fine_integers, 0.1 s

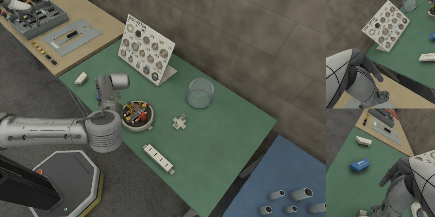R 600 -177 148, -1 0 -100, 33 95 -1, 29, tips 13 19 134, 17 82 135, 7 47 80, -11 43 71. L 526 440 314, 0 0 -100, -87 50 0, 12, tips 15 -31 134, 16 -71 135, 7 -47 80, -11 -43 71. Base. Camera 286 -822 1044, 39 37 -84, 69 -73 1
60015,-17720,14762,-5192,-30929,81,2904,1342,1920,13406,1661,8196,13526,683,4692,8024,-1069,4348,7124,52575,43973,31442,15697,-27210,-31,1180,1536,-3104,13396,1639,-7117,13546,657,-4691,7984,-1069,-4323,7084,0,0,0

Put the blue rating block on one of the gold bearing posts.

59431,-13392,13723,-578,-31347,105,2897,1389,1972,13408,1660,8140,13523,672,4662,8030,-1069,4380,7047,52576,44010,31421,15701,-27215,-23,1178,1510,-3152,13393,1620,-7075,13540,651,-4701,7998,-1066,-4310,7079,5,-10,-2
